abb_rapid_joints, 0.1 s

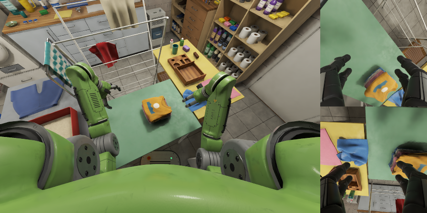R joints 7 -42 79 91 134 141 3, 443 -206 1040, 33 10 -94, -47 88 -7, 109, tips 18 -63 147, 18 62 147, -18 63 147, -18 -63 147. L joints 20 -30 86 67 127 149 -98, 459 300 1030, 19 -7 -98, 91 -35 21, 109, tips 19 63 147, 18 -62 147, -18 -63 147, -18 62 147. Torso joints 767. Base. Head 0 62. Camera 96 0 1595, 47 0 -88, 0 -100 0
T_ROB_R: MoveAbsJ [7.2,-41.7,78.9,90.9,134.2,141.0,3.4], vmax, fine, tool0;
T_ROB_R: g_MoveTo 108.9;
T_ROB_R: Set_thumb [18.5,-62.6,147.0];
T_ROB_R: Set_index [18.4,62.3,147.2];
T_ROB_R: Set_middle [-18.4,62.9,147.0];
T_ROB_R: Set_ring [-18.4,-62.6,146.9];
T_ROB_L: MoveAbsJ [20.2,-30.3,85.6,67.2,127.5,149.2,-98.1], vmax, fine, tool0;
T_ROB_L: g_MoveTo 108.9;
T_ROB_L: Set_thumb [18.8,62.7,147.1];
T_ROB_L: Set_index [18.4,-62.2,147.1];
T_ROB_L: Set_middle [-18.4,-63.0,146.9];
T_ROB_L: Set_ring [-18.4,62.4,147.3];
Set_torso [767.3];
Set_base [0.0,0.0,0.0];
Set_head [0.1,62.0];

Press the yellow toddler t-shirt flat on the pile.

Stop;
